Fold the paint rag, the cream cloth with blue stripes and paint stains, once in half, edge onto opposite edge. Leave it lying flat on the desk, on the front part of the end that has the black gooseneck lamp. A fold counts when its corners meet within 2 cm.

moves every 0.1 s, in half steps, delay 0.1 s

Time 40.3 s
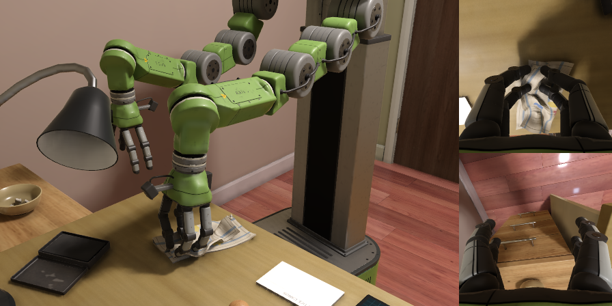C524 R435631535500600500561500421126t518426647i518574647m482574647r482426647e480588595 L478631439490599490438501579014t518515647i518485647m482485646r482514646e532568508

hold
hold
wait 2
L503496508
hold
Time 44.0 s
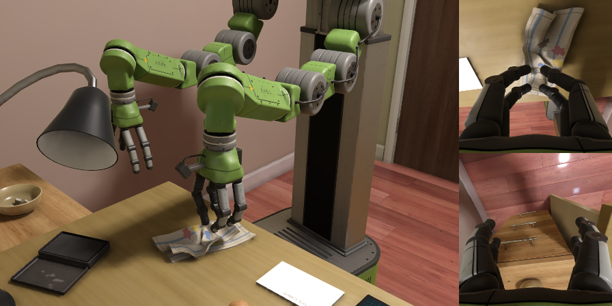C524 R435631535500600500561500421126t518426647i518574647m482574647r482426647e480588595 L495626451497600496438501579014t518515647i518485647m482485646r482514646e540581515

L504528517504500495500
L505524510
L506518507501500496500
L509508504
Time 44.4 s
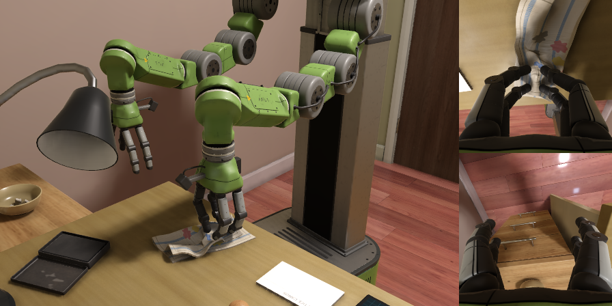C524 R435631535500600500561500421126t518426647i518574647m482574647r482426647e480588595 L496632453500600499438501579014t518515647i518485647m482485646r482514646e540583515

L511500504
L515498506
L517498506
L518498504
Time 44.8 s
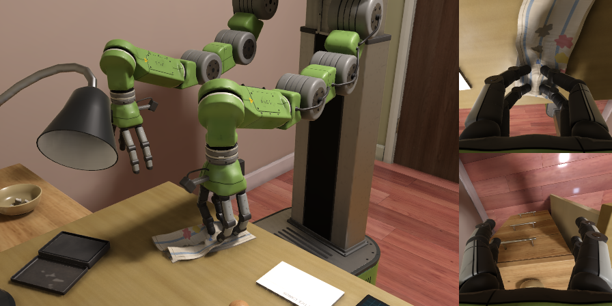C524 R435631535500600500561500421126t518426647i518574647m482574647r482426647e480588595 L498632453501600499438502579014t518515647i518485647m482485646r482514646e541585516

L516496504
L513496505
L511498504
hold
